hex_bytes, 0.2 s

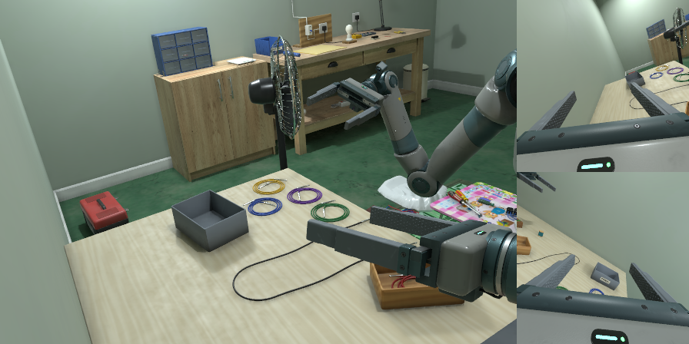R 156 367 1168, -75 7 -66, -64 -36 68, 128. L 84 299 476, -72 8 69, 68 32 66, 128. Camera 622, -5 41 91, 99 11 0

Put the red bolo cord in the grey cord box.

80080080080080080000089D7CD7F8800800800000
